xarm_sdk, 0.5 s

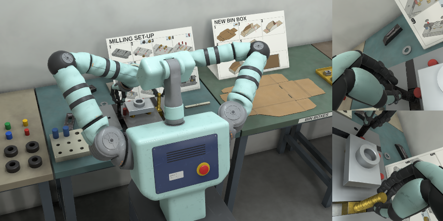R 473 -85 124, 0 0 -100, 65 76 0, 12, tips 12 25 104, 21 50 106, 5 49 105. L 472 90 123, 0 -1 -100, -87 -48 0, 9, tips 13 -28 105, 20 -48 105, 5 -51 106. Base. Camera -892 449 1135, 74 -31 -60, -36 -93 4
right.set_servo_cartesian([472.6, -84.5, 123.6, 179.9, 0.2, 139.2])
right.set_gripper_position(122)
right.move_thumb(12.5, 24.9, 104.0)
right.move_index(20.6, 49.6, 105.6)
right.move_middle(5.4, 48.6, 104.8)
left.set_servo_cartesian([472.0, 90.2, 123.0, -179.9, -0.4, -61.0])
left.set_gripper_position(98)
left.move_thumb(12.8, -27.6, 104.7)
left.move_index(19.7, -47.8, 104.7)
left.move_middle(5.4, -51.1, 105.9)
base.move(0.0, 0.0, 0.0)

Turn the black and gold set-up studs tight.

right.set_servo_cartesian([471.9, -83.9, 122.7, 179.9, 0.1, 103.2])
right.set_gripper_position(0)
right.move_thumb(13.5, 33.6, 101.7)
right.move_index(18.7, 44.1, 103.2)
right.move_middle(5.4, 46.6, 103.5)
left.set_servo_cartesian([471.2, 89.6, 122.2, -180.4, -0.1, -96.8])
left.set_gripper_position(0)
left.move_thumb(12.9, -37.2, 102.1)
left.move_index(18.7, -43.6, 103.4)
left.move_middle(5.4, -43.1, 101.9)
base.move(0.2, -0.1, 0.0)
